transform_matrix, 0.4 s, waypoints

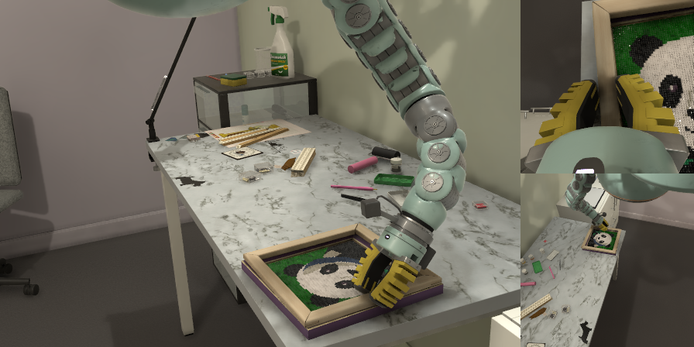R 238 -137 38, -62 -24 -74, -35 94 -2, 20. Camera 19 -885 503, 7 94 -33, 99 -10 -7
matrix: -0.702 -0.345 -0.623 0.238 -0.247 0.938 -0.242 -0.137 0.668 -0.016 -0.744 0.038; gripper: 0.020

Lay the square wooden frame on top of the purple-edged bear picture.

matrix: -0.702 -0.350 -0.620 0.238 -0.252 0.937 -0.243 -0.137 0.666 -0.015 -0.746 0.038; gripper: 0.044
